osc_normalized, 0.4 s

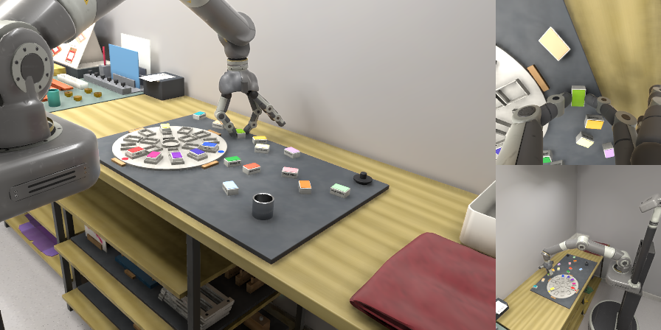R 767 135 39, 3 -6 -100, 85 -53 6, 22, tips 0 -24 175, 30 122 160, 0 21 178, -30 121 160. Base. Camera -212 -668 492, 72 56 -41, 63 -77 4

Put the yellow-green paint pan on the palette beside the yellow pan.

[0.001, 0.000, 0.025, 0.000, 0.000, 0.000, 0.92, 0.000, 0.016, -0.006, 0.000, -0.057, 0.045, 0.000, -0.023, -0.010, 0.000, -0.057, 0.039, 0.000, 0.000, 0.000]
